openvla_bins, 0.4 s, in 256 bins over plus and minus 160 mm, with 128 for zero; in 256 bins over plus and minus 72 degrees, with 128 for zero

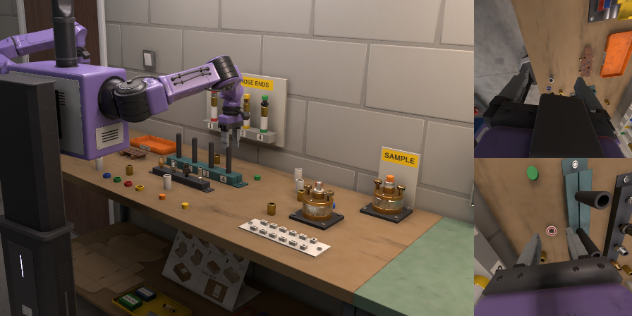R -25 -49 1931, -2 96 29, -65 21 -73, 50. L -640 -290 2020, -3 95 30, 86 -13 49, 94. Base. Camera 646, 2 -95 -30

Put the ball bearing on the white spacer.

120 165 151 128 128 128 135 128 128 128 128 128 128 255 128 128 128
